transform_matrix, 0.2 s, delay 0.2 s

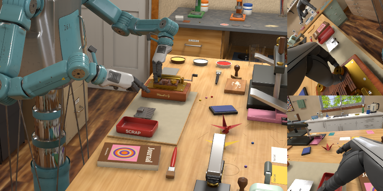R 438 -250 182, 15 74 -65, 99 -16 5, 72, tips 15 -12 123, 16 106 124, 6 44 75. L 445 138 93, 0 -1 -100, 0 100 -1, 10, tips 12 -29 125, 17 -64 126, 7 -44 70. Base. Camera 843 -1717 755, -22 90 -36, 97 25 2
right matrix: 0.061 0.986 0.153 0.438 0.652 -0.156 0.742 -0.250 0.756 0.054 -0.653 0.182; gripper: 0.072; thumb: 0.015 -0.012 0.123; index: 0.016 0.106 0.124; middle: 0.006 0.044 0.075
left matrix: -1.000 -0.003 -0.003 0.445 -0.003 1.000 -0.006 0.138 0.003 -0.006 -1.000 0.093; gripper: 0.010; thumb: 0.012 -0.029 0.125; index: 0.017 -0.064 0.126; middle: 0.007 -0.044 0.070
base: 0.000 0.000 0.000

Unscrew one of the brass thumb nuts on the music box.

right middle: 0.006 0.043 0.075
left matrix: -1.000 -0.003 -0.003 0.445 -0.003 1.000 -0.005 0.138 0.003 -0.005 -1.000 0.093; gripper: 0.017; thumb: 0.015 -0.023 0.124; index: 0.015 -0.068 0.125
